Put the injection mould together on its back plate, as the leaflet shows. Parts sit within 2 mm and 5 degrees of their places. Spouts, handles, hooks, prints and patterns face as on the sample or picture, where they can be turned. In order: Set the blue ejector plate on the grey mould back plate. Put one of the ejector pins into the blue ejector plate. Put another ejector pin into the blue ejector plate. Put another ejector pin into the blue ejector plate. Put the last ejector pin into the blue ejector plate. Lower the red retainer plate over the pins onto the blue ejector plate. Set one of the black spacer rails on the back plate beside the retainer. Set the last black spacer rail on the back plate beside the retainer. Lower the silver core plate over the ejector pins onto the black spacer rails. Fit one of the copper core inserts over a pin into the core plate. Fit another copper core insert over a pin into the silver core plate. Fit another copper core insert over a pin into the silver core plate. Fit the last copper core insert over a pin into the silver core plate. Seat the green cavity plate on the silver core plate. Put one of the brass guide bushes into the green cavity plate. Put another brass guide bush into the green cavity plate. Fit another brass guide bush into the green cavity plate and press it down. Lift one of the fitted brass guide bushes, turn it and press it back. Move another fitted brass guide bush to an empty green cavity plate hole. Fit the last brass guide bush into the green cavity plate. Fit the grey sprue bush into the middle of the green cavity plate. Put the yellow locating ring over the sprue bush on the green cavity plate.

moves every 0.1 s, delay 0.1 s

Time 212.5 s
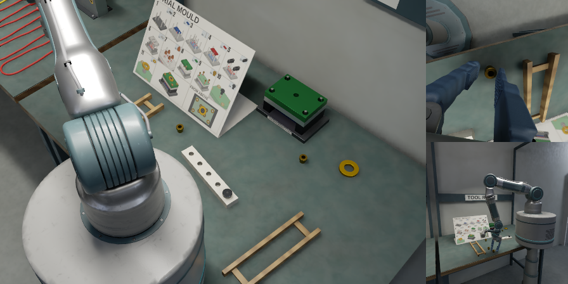C552 R422788449494598520473479594034e418632453

hold
hold
hold
R500499499500500500465
hold
hold
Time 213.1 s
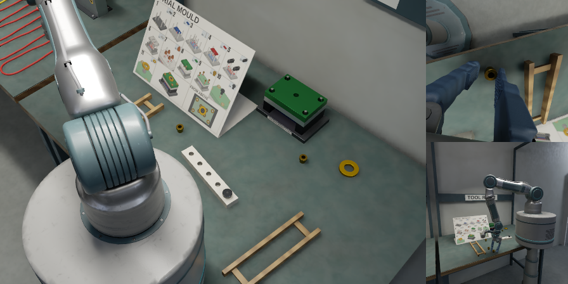C552 R422789449494598520473479594033e418632453

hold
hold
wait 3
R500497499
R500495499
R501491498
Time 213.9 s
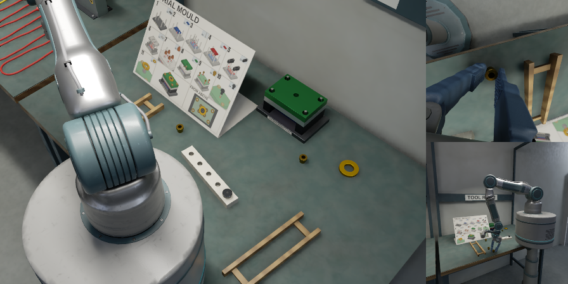C552 R422788449494598520473479594022e418632453

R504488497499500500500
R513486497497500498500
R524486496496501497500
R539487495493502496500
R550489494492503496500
